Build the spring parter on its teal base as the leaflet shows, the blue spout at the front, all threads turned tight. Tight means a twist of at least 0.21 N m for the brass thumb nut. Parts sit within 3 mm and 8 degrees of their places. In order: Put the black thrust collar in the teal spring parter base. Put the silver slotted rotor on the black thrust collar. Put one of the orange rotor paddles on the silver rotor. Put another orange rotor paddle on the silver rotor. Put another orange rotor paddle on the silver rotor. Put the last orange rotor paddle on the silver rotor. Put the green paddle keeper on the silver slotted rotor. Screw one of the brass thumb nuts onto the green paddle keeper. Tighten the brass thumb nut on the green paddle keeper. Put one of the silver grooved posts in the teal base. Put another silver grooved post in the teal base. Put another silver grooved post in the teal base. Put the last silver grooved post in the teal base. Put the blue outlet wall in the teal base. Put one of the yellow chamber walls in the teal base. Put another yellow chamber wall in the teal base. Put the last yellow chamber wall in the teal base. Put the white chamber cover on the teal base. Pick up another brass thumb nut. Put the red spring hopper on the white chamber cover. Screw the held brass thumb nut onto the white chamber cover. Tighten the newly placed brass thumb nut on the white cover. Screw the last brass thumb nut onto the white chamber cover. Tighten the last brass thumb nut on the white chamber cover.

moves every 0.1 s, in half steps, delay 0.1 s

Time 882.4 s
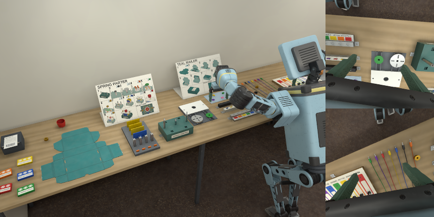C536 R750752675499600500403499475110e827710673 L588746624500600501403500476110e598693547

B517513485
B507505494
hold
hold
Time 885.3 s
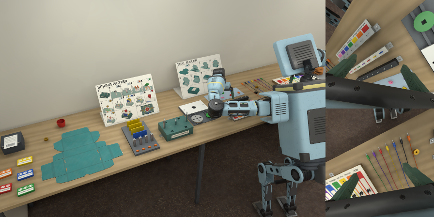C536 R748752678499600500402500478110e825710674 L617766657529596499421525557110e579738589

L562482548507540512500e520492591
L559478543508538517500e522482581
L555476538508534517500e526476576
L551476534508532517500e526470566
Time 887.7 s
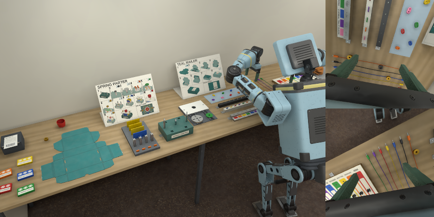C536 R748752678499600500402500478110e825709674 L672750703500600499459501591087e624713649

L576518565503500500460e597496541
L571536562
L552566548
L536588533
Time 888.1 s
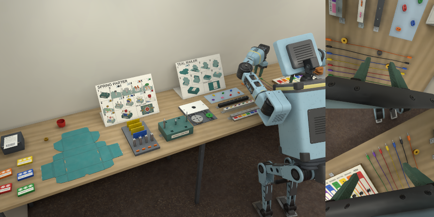C536 R749752678499600500402499478110e825709674 L688755717500600500458500591040e643715657

L516602518
L505600506e499548508
L501588502e495538504
L500570500
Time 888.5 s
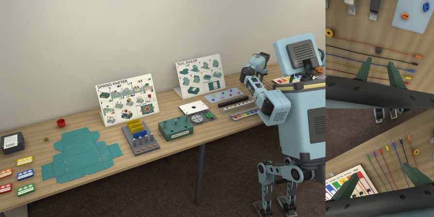C536 R748752678499600500402499478110e825709674 L692776720500600500458500591040e645726659

L500554500
L497542500
L500520500
L500506500
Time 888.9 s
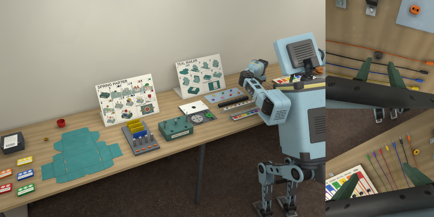C536 R748752678499600500402499478110e825709674 L692787720500600500458500591040e644731659

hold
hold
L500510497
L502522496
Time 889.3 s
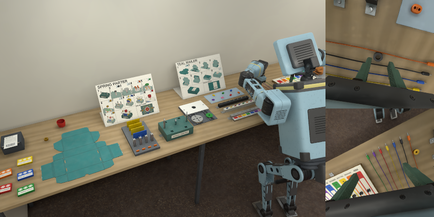C536 R748752678499600500402499478110e825709674 L692788720500600501458499591040e644731659

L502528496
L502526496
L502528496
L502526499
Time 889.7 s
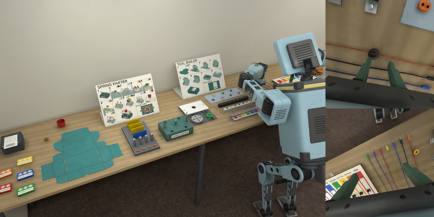C536 R748752678499600500402499478110e825709674 L692795719500600500458499591040e644735659

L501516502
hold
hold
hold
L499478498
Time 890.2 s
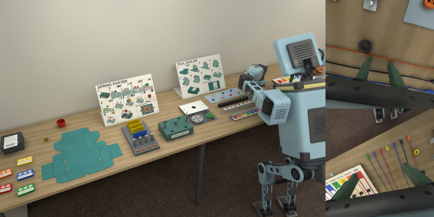C536 R748752678499600500402499478110e825709674 L692797719500600501458499591040e644736659

L499452498
L500426500e498454501
L500410500
L500402500
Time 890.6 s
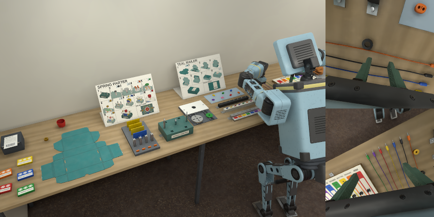C536 R748752678499600500402499478110e825709674 L692782719500600501458499591040e644727659

L500402497
L495408481
L489424463
L484470447497500500500e451476482
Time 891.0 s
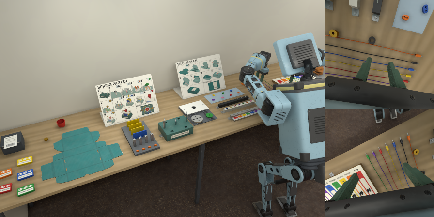C536 R749752678499600500402499478110e825709674 L691762715500600501458499591040e641718657

L484520444e445504484
L489564463e457534490
L496586488e483544501
L499586498e490540500
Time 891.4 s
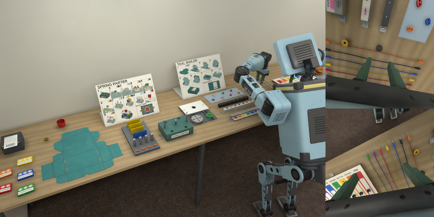C536 R748752678499600500402499478110e825709674 L689770707500600500459500591040e632723655

L500574500
L499564498
L500554500
L500548500
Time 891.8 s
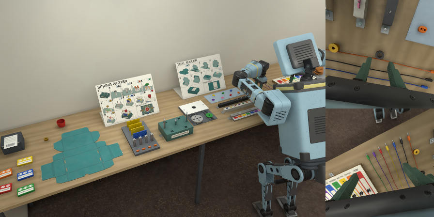C536 R748752678499600500402499478110e825709674 L689786707500600500458500591040e632730655

L500536500
L500518500
hold
hold
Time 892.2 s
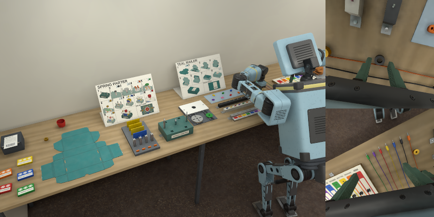C536 R748752678499600500402499478110e825709674 L689792707500600500458500591040e632733655

L500510500
L501520502
L503522500
L500518500
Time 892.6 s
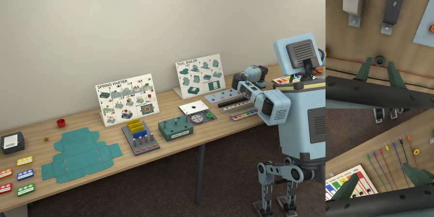C536 R748752678499600500402499478110e825709674 L689795707500600499458501591040e632735655

L500510500
L500504500
hold
hold
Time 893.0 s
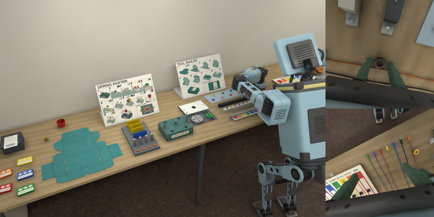C536 R748752678499600500402499478110e825709674 L689797707500600500458500591040e632736655

L500500500500500500474
hold
hold
hold
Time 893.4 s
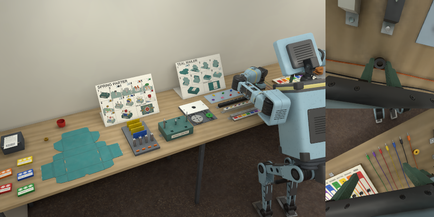C536 R748752678499600500402499478110e825709674 L689797707500600500458500591026e632736655

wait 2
L500476500
L500448500e497466500
L500420500
L499406498
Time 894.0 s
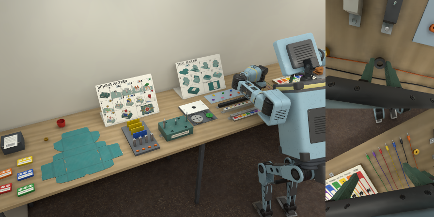C536 R748752678499600500402499478110e825709674 L689789707500600500458500591026e632730655

L497398500
L492402499
L467414490e476454486
L437434481e451460472
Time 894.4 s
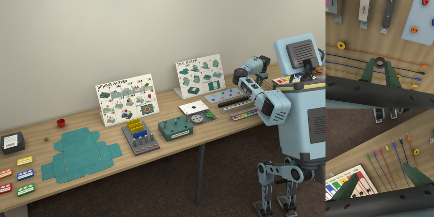C536 R749752678499600500402499478110e825709674 L687767706500600500459500591026e630720653

L416454474
L408472470
L406478470
L404482468
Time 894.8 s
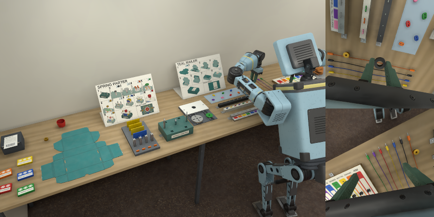C536 R748752678499600500402499478110e825709674 L669758700500600500458500591026e614717644

L403482469e432496444
L404482471e437494442
L406482470e446494443
L404482468
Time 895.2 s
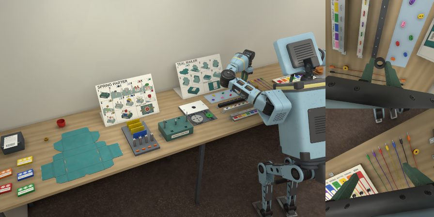C536 R748752678499600500402499478110e825709674 L648754693500600500459500591026e600716631

L406478470
L404478471
L410482471
L416484474
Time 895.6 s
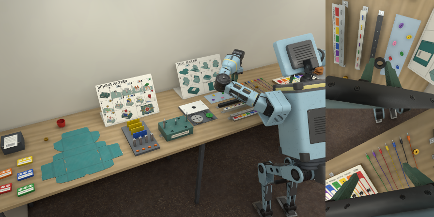C536 R748752678499600500402499478110e825709674 L624749685500600500459500591026e591717619

L438488479e480496465
L460492488
L481496495500500500500
hold
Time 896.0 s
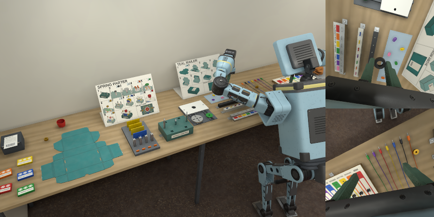C536 R748752678499600500402499478110e825709674 L615747681500600500459500591026e588717613

hold
hold
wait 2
B500502502
B500506505
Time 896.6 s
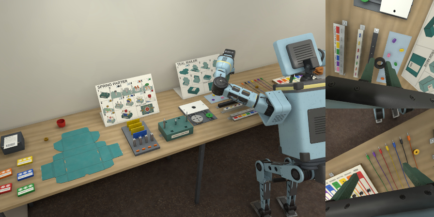C536 R748752678499600500402499478110e825709674 L614747681500600500459500591026e588717613

B500510509
B500515513
B499519517
B499523519
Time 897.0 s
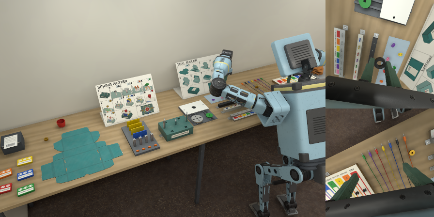C536 R740752678499600500403499475110e815709676 L606747677500600500456500590026e580717606

B500526522
B500529525
B499531527
B499533529
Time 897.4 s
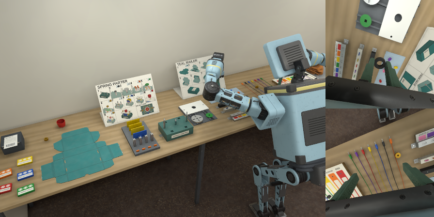C536 R721752675499600500405499468110e795709679 L587747665500600500449500586026e566717592

B499535531
B499536532
B499537532
B499537532
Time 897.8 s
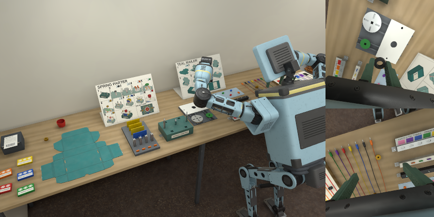C536 R696752670499600500409499459110e769709681 L564747647500600500441500581026e549717572

B499537532
B499536531
B499535530
B499532528
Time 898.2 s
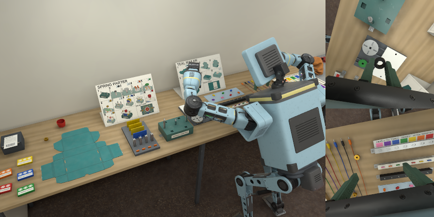C536 R668752661499600500414500449110e742709680 L539747623500600500433500574026e535717551

B499530526
B499527524
B500524521
B500520518
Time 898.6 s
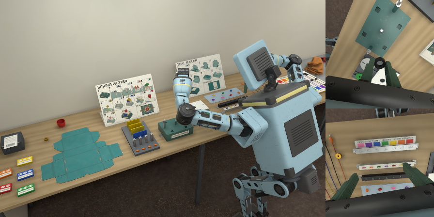C536 R651752654500600500417500444110e722709678 L525747608500600500428500569026e525717533

B500517515
B500513511
B500509507
B500504504
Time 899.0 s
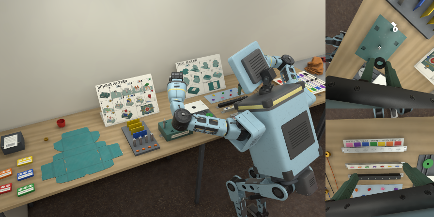C536 R641752649500600500420500440110e713709676 L517747598500600500425500566026e521717525

hold
hold
hold
hold
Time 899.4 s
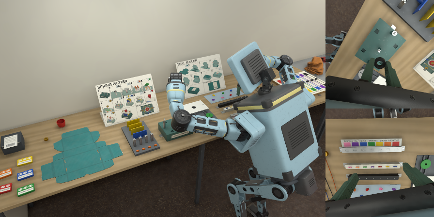C536 R641752649499600500420499440110e712709676 L517747597500600500425500566026e521717524

R502500503 L500504500
R516496521500504500500 L501524502
R530492542500508500500 L502550503
R545494564500510500500 L502574503
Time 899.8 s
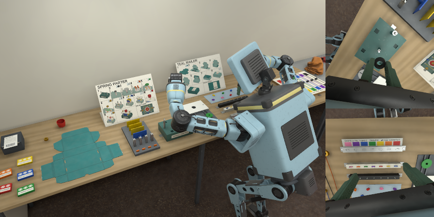C536 R643751652499600500419499442110e717710676 L517751597500600500425500566026e520720524

R557498580500512500460 L501584502
R562502586500514500460e569520484 L500568500
R560504587500514500460e562516482 L500542500
R561504589500516500460e555518483 L500522500
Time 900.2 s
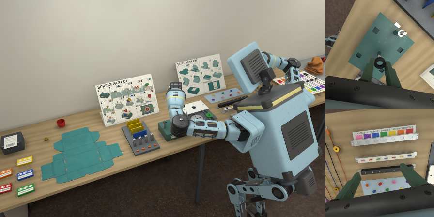C536 R655751670499600500414499450083e732715673 L517766597500600500425500566026e519726522

R563504588502516499464
R562504586502514499500
R562506586500514500500
R561504589500514500500
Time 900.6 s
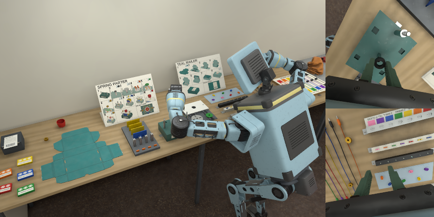C536 R670752692499600499408499461039e741720670 L517768597500600500425500566026e519726522

R560504587502514499500
R560504587502514499500e511502494
R560504587502514499500e505496496
R560504587502514499500
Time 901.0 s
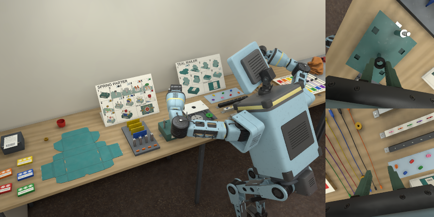C536 R682753710500600499405499470039e744721669 L517768597500600500425500566026e519726522

R559504589502516499500
R556506586502514499500
R552508581502512499500
R539508561503510500500
